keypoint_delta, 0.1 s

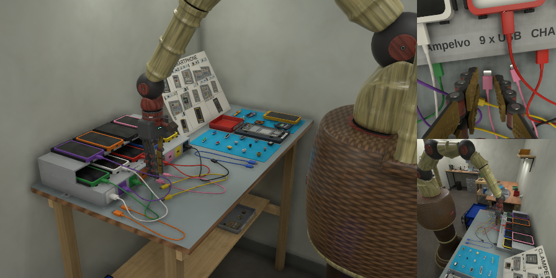R -163 617 1155, 2 100 0, 57 -1 82, 22. Base. Camera 662, 0 40 91, 100 -1 0

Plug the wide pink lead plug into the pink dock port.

R502511501497500501497500501 B500500500
